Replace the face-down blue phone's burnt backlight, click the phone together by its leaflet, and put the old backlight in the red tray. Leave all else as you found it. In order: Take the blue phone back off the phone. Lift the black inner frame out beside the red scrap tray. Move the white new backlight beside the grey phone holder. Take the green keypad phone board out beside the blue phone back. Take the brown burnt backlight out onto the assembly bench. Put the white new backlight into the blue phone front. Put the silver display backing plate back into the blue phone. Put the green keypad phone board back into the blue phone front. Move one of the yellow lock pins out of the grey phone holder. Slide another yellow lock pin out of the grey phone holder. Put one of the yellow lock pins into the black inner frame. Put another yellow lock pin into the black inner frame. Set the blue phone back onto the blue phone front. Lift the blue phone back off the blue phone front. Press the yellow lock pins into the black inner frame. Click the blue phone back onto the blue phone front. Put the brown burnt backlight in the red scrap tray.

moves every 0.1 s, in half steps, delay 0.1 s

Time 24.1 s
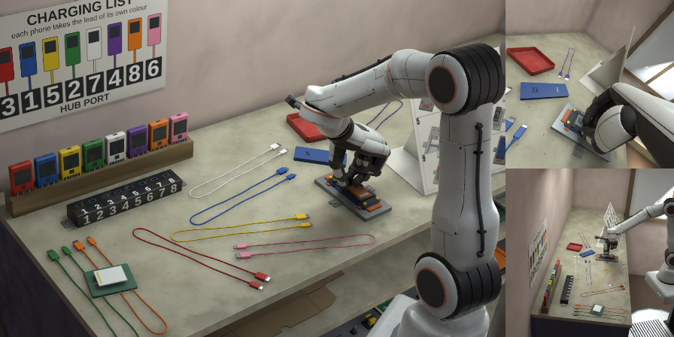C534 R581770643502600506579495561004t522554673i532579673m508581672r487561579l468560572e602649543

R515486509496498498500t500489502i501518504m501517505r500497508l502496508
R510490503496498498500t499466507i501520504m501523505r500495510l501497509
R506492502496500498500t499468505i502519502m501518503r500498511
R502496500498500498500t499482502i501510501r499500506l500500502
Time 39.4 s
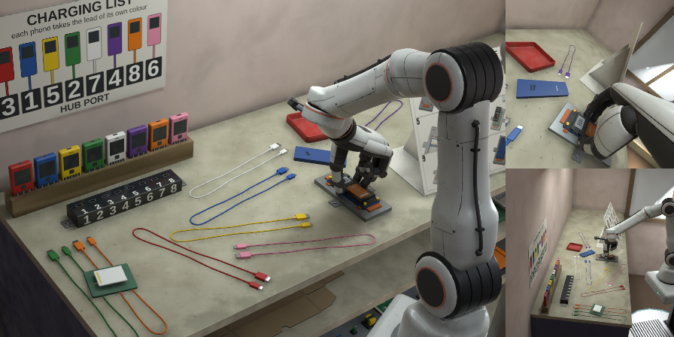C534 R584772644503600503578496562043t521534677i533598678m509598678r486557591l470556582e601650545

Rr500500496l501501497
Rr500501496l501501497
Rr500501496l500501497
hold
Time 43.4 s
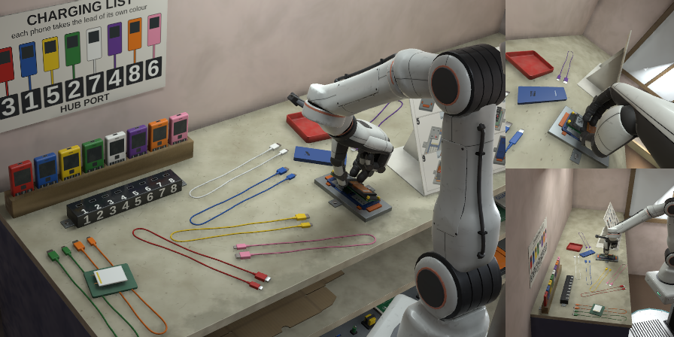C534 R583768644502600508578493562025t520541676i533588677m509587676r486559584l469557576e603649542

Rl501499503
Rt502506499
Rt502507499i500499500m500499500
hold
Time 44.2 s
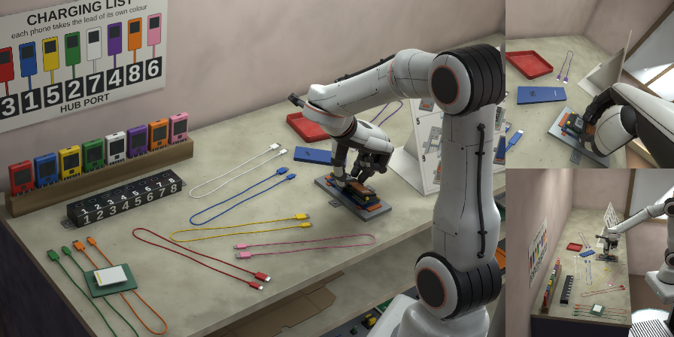C534 R583768645503600508578493562029t520539677i533589677m509589677r486558589l470556580e603649542

Rt502511498
Ri500498500
hold
hold
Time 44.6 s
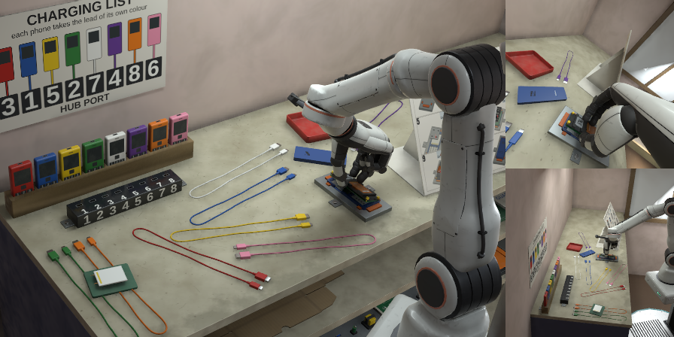C534 R583768644502600508578493562024t521541676i533586677m509586676r486558588l469557579e603649542

hold
hold
hold
hold
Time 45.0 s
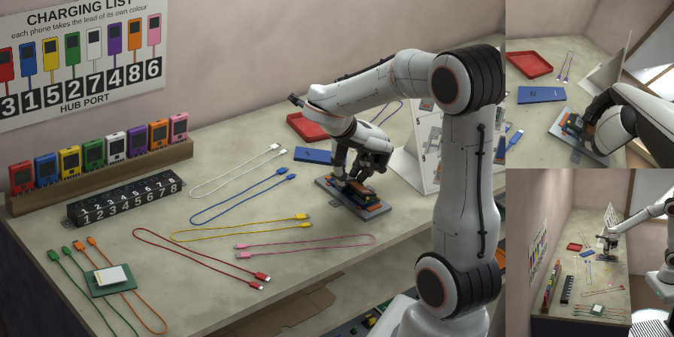C534 R583768644502600508578493562024t521541676i533586677m509586676r486558588l469557579e603649542

hold
hold
hold
hold
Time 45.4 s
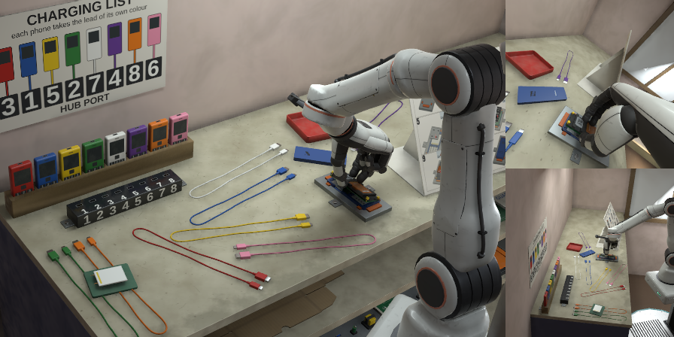C534 R583768644502600508578493562024t521541676i533586677m509586676r486558588l469557579e603649542

hold
hold
hold
hold
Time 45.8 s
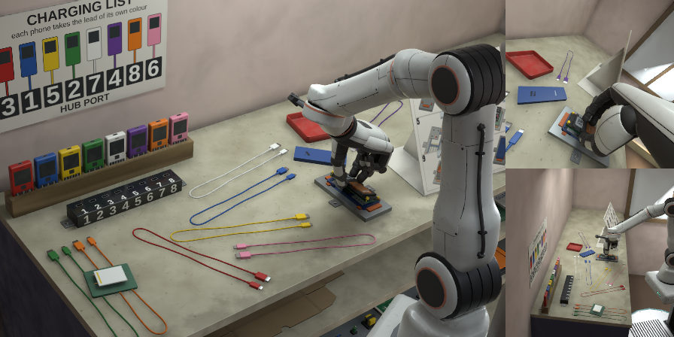C534 R583768644502600508578493562024t521541676i533586677m509586676r486558588l469557579e603649542

hold
hold
hold
hold
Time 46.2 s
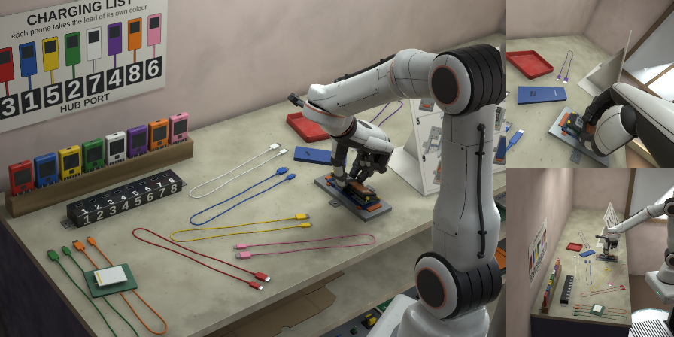C534 R583768644502600508578493562024t521541676i533586677m509586676r486558588l469557579e603649542

hold
hold
hold
hold
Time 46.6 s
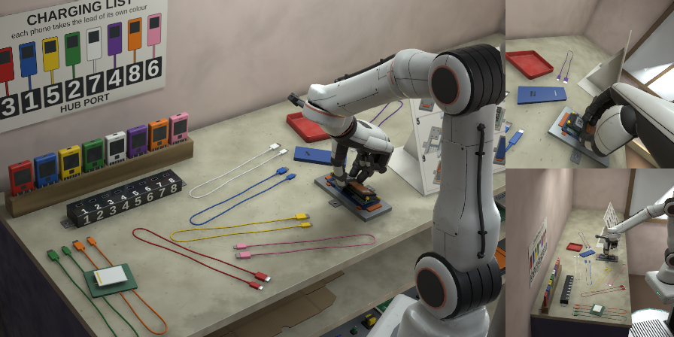C534 R583768644502600508578493562024t521541676i533586677m509586676r486558588l469557579e603649542

hold
hold
hold
hold
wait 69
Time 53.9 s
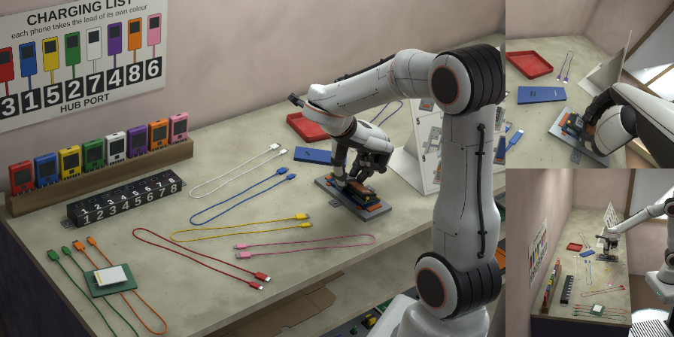C534 R583768644502600508578493562024t521541676i533586677m509586676r486558588l469557579e603649542

hold
hold
Ri497510501m497511502
Rm497510501
Ri497510501m498510501
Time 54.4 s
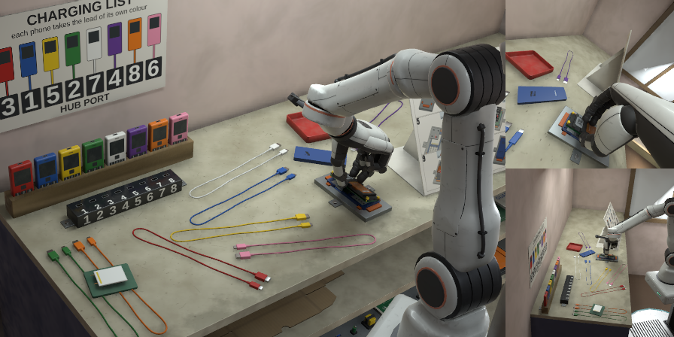C534 R583768644502600508578493562027t521541676i532588677m508589677r486558588l469557579e603649542

Ri499510500m499510500
Ri500510500m500511501
Ri500510500m500511501
Ri500508500m500507500
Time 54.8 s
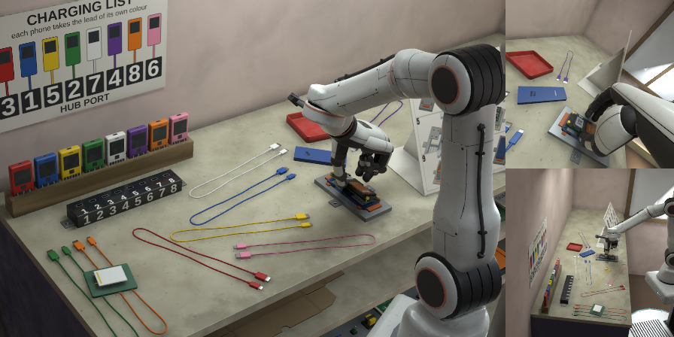C534 R583768644502600508578493562042t521541676i530603678m506604678r486558588l469557579e603649542

hold
hold
hold
hold
R506508500498500502500
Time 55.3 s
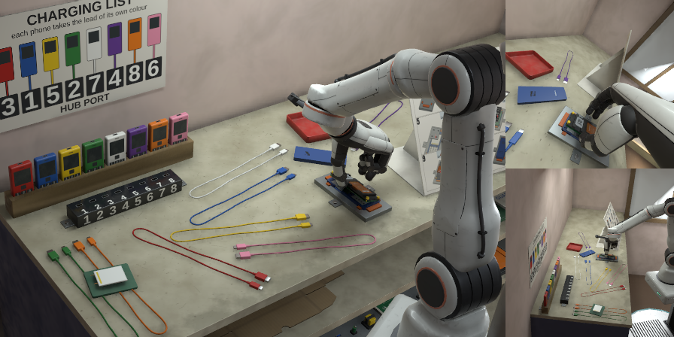C534 R583768644502600508578493562049t521541676i530611678m506611678r486558588l469557579e603649542

R506510500496500504500
R508510499494500504500
R508508499494500504500
R508508499494500504500
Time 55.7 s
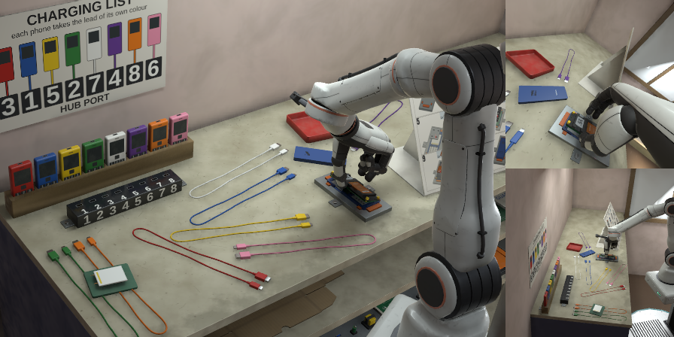C534 R583769645500600506578497562050t520540677i530611678m506611678r486558588l469557579e603648542

R506510500496502504500
R506510500496502504500
R506510500494500504500
R506508500494500504500
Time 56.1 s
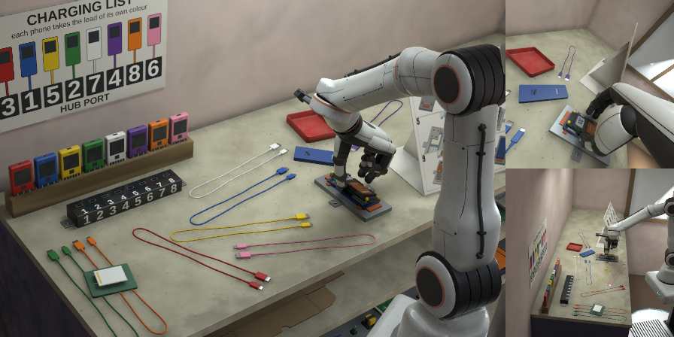C534 R583769645496600503579501562050t521540677i530611678m506611678r486558588l469557579e604648542

R506508500494500504500
hold
hold
hold
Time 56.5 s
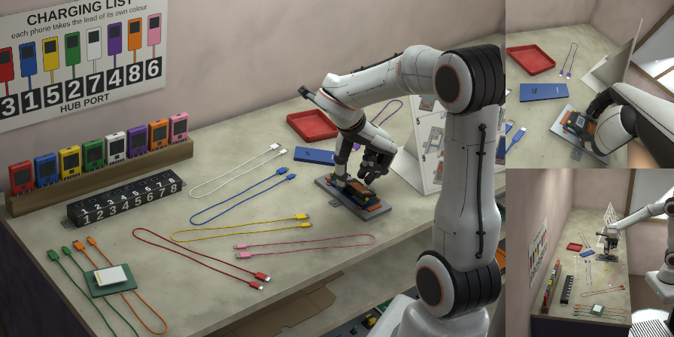C534 R583770645492600500578506562050t521540677i530611678m506611678r486558588l469557579e604648542

hold
hold
hold
hold
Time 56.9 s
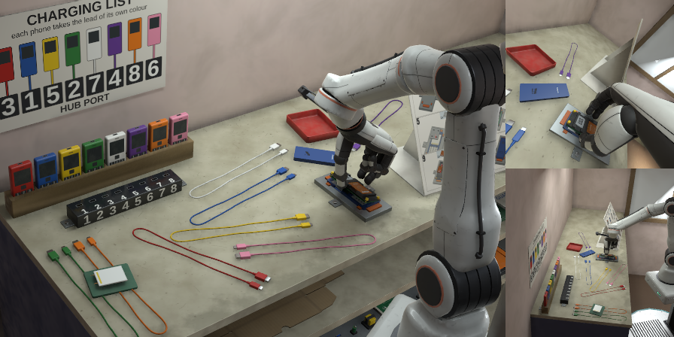C534 R583770645492600500578506562050t521540677i530611678m506611678r486558588l469557579e604648542

hold
hold
hold
hold
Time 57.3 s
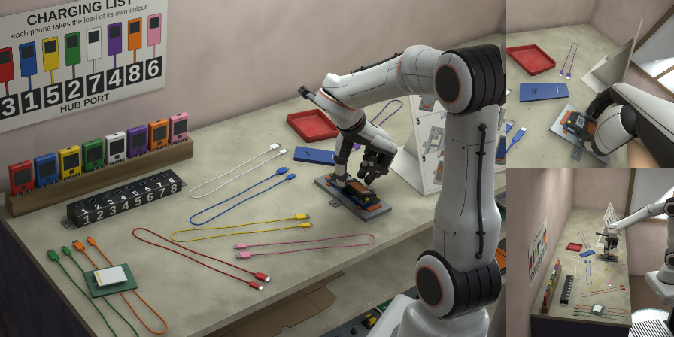C534 R583770645492600500578506562050t521540677i530611678m506611678r486558588l469557579e604648542

hold
hold
hold
hold
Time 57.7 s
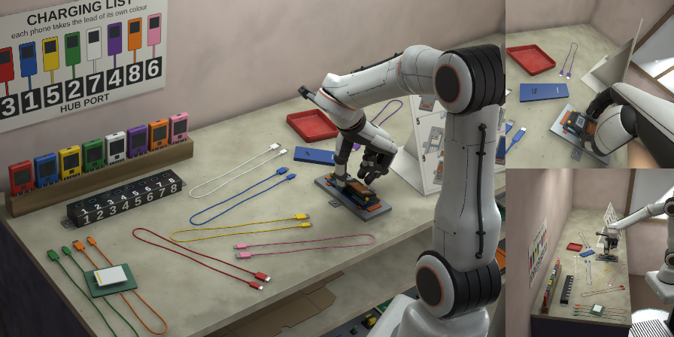C534 R583770645492600500578506562050t521540677i530611678m506611678r486558588l469557579e604648542

R506508500498500502500
R506510500494500504500
R506510500494500506500
R506510500494502506500
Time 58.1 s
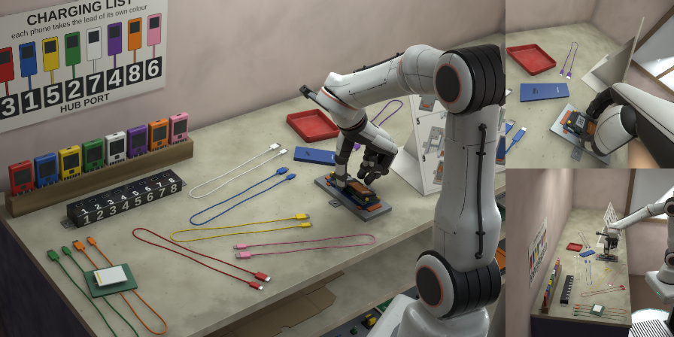C534 R583770645491600498578508562050t520540677i530611678m506611678r486558588l469557579e605648542

R508508499494502504500
R506508500494500504500
R506510500494500506500
R506510500494500506500
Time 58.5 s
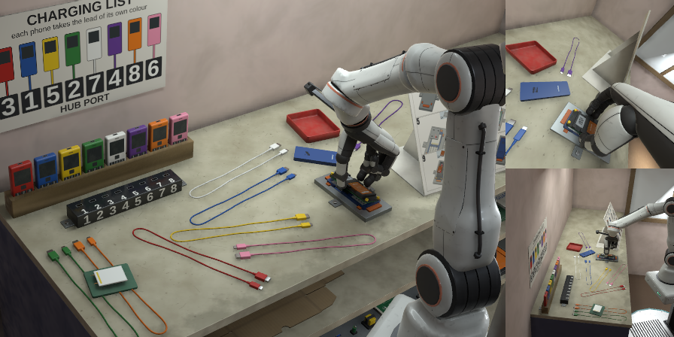C534 R583770645486599495578514561050t521540677i530611678m506611678r486558588l469557579e605648543

R506508500494500504500
R506508500494500504500
hold
hold
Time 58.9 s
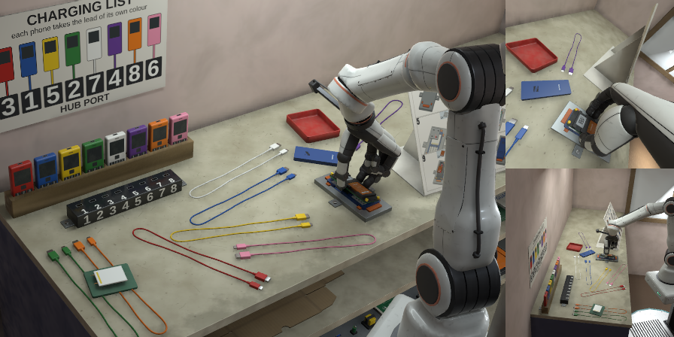C534 R583771645482598492577520561050t520540677i530611678m506611678r486558588l469557579e606649543

Rm499501501
Ri500501500
Rm499502501
hold
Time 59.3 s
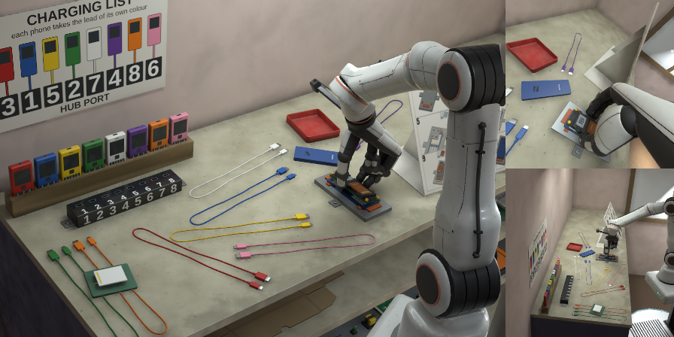C534 R583771645482598491577520561050t520540677i530611678m505611678r486558588l469557579e606649543

Rm500503501
hold
Rm501504500
Rm502504500
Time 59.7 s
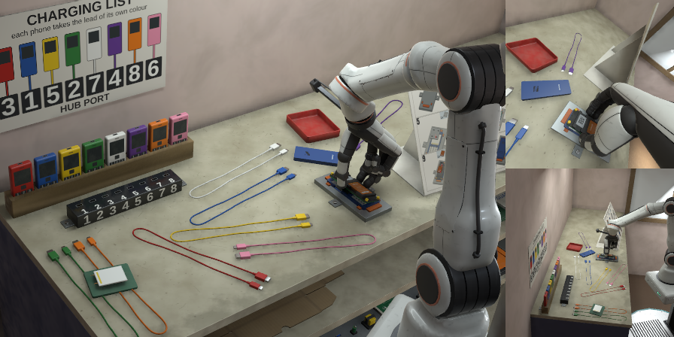C534 R583771645482598491577520561050t520540677i530612678m505611678r486558588l469557579e606649543

hold
Rm501502500
Rm499501501
Rm498499501
Rm497498501
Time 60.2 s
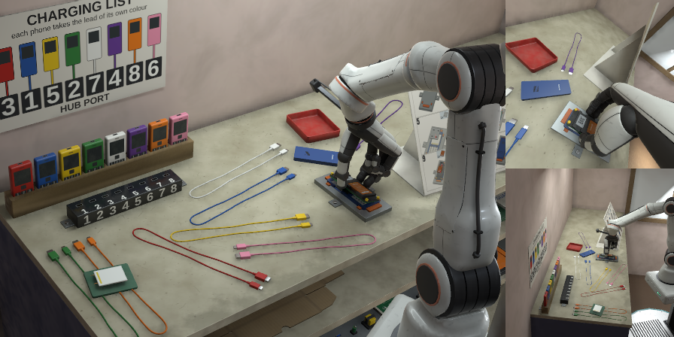C534 R583771645482598491577520561051t521540677i530612678m507613678r486558588l469557579e606649543

R504510498m497497501
Rm499497500
Rm501499500
Rm503501499
